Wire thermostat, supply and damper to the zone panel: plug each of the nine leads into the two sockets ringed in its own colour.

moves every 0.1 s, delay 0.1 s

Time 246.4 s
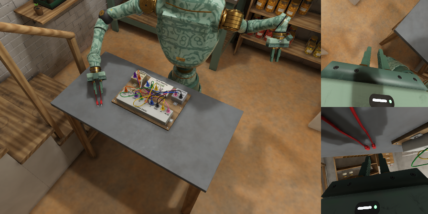C555 R409789473517557419598500521024e416725580 L668742499500586449400500500020e639740576

hold
hold
R502503494500500500496
R504507489
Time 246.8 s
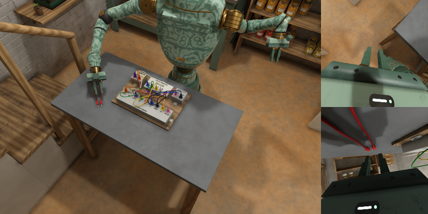C555 R409789473517557420598500521024e416726579 L668742499500586449400500500020e639740576

R504512489500499500500
R503517492
R502517495500499500500
R502514497
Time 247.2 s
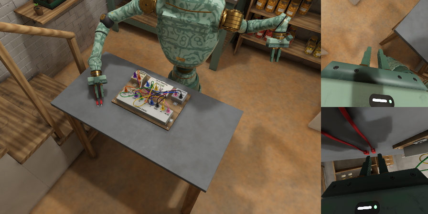C555 R411794469518557420598500522020e418730576 L668742499500586449400500500020e639740576

R501507495
R502502492
R502500490
R502500490
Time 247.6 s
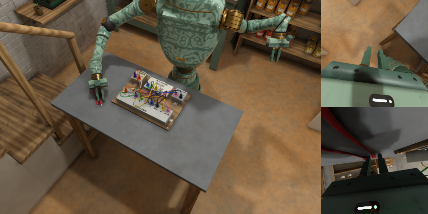C555 R412798467518557420597500522020e419734573 L668742499500586449400500500020e639740576

R501502494
R500504498500500500480
hold
hold
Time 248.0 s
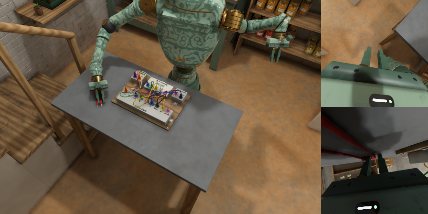C555 R412798464518557420597500522020e420735570 L668742499500586449400500500020e639740576

hold
hold
hold
R501488500501500500500
R501472500
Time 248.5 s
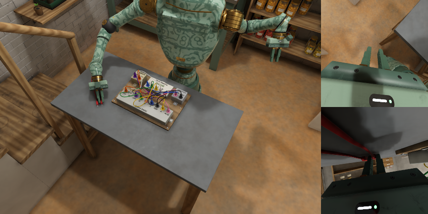C555 R412798464518557420597500522011e420735570 L668742499500586449400500500020e639740576

R502452499504502501500
R507443500508504501500
R512450500512507501500
R516463498514509501500
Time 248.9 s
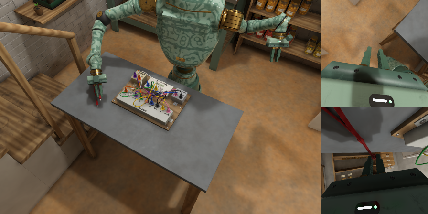C555 R414781464515562423598500520011e413719572 L668742499500586449400500500020e639740576

R517471497515511502500e495483488
R522473496518512501500
R534473494524515500500
R546476492529519498500
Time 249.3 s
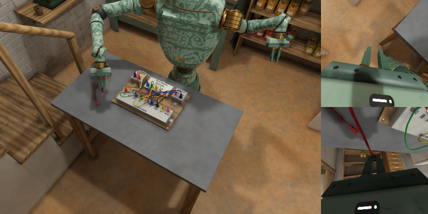C555 R423766463502580441600499502011e410711563 L668742499500586449400500500020e639740576

R553480491531520497500
R557486491531520494500
R559490491530519492500
R560494491530519490500
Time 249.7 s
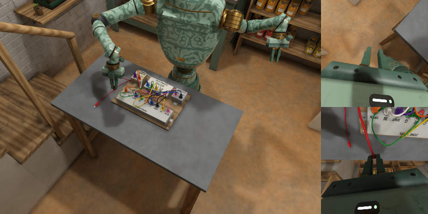C555 R445759459495598481596499473011e419707532 L668742499500586449400500500020e639740576

R558498491529519488500
R554503492527519485500
R550509493525519483500
R542520494523519483500
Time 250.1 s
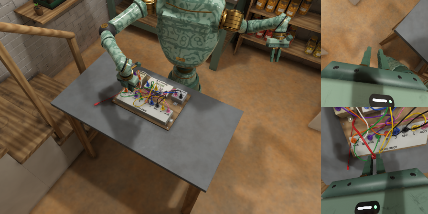C555 R465759456510598517587500450011e432706513 L668742499500586449400500500020e639740576

R531536495520517483500
R520544496515513486500
R509540498507507492500
R502528502501503498500
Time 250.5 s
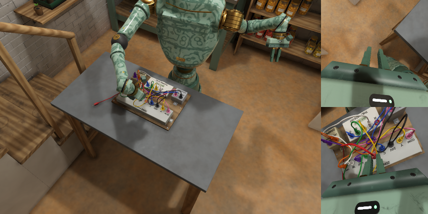C555 R480774454540582541571501430011e451716502 L668742499500586449400500500020e639740576

R501513508
R502504513
R503501515
R503500513
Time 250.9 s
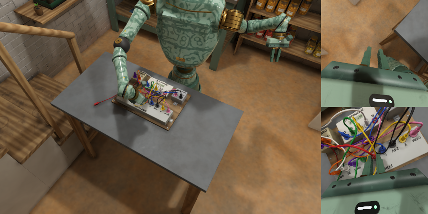C555 R481779458540582540570500429011e446720507 L668742499500586449400500500020e639740576

R502499507
hold
hold
R500500501
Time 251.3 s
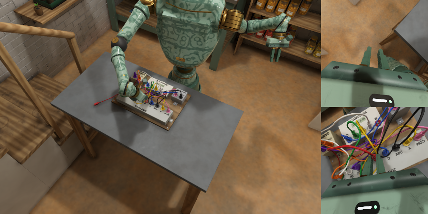C555 R482779461540582540570500429011e445721508 L668742499500586449400500500020e639740576

hold
hold
R500500500
R501505499501500500500
